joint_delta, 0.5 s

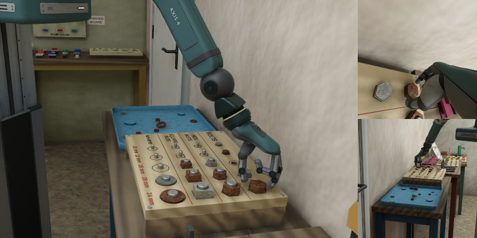R joints 7 85 61 -3 -7, 741 -72 100, 0 -7 -100, 100 -3 0, 29, tips 15 17 124, 15 77 125, 6 43 74. Torso joints 906. Base. Camera 817 -826 486, -32 89 -32, 93 36 5

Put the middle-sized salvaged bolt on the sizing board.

R448409677441446499t500500500i500501500m500500500 B500500500
